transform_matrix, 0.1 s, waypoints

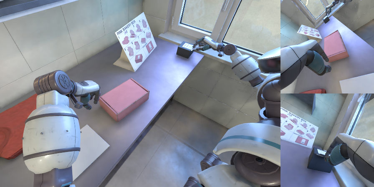R 722 -624 84, 69 15 -70, 72 -5 69, 0, tips 22 52 152, 24 72 155, 9 54 88. L 715 327 155, 9 0 -100, -27 96 -2, 8, tips 21 -38 153, 24 -77 155, 8 -54 93. Camera 238 505 738, 47 -49 -73, -69 -72 4
right matrix: -0.068 0.717 0.693 0.722 0.987 -0.051 0.150 -0.624 0.143 0.695 -0.705 0.084; gripper: 0.000; thumb: 0.022 0.052 0.152; index: 0.024 0.072 0.155; middle: 0.009 0.054 0.088
left matrix: -0.958 -0.272 0.088 0.715 -0.273 0.962 -0.001 0.327 -0.084 -0.025 -0.996 0.155; gripper: 0.008; thumb: 0.021 -0.038 0.153; index: 0.024 -0.077 0.155; middle: 0.008 -0.054 0.093

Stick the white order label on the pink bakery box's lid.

right matrix: -0.068 0.721 0.690 0.727 0.987 -0.051 0.151 -0.623 0.143 0.692 -0.708 0.109; thumb: 0.022 0.058 0.150; index: 0.026 0.061 0.151; middle: 0.009 0.054 0.081
left matrix: -0.958 -0.271 0.088 0.715 -0.273 0.962 -0.001 0.326 -0.084 -0.025 -0.996 0.155; thumb: 0.021 -0.037 0.153; index: 0.024 -0.078 0.155; middle: 0.009 -0.054 0.093
